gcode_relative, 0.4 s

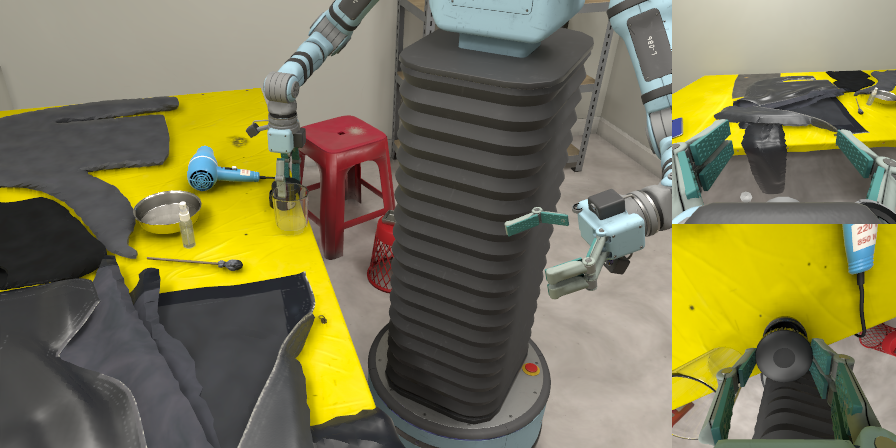R 228 -389 61, 0 0 -100, -94 -34 0, 66. L 526 240 266, 64 -71 -29, -74 -67 -1, 120. Camera 1240 391 758, -71 -45 -54, -53 85 -1

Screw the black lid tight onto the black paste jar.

T1 G91 G1 X-0.8 Y0.2 Z-0.4 A0.0 B0.0 C0.0 S44.9
T2 G91 G1 X-0.1 Y0.0 Z0.0
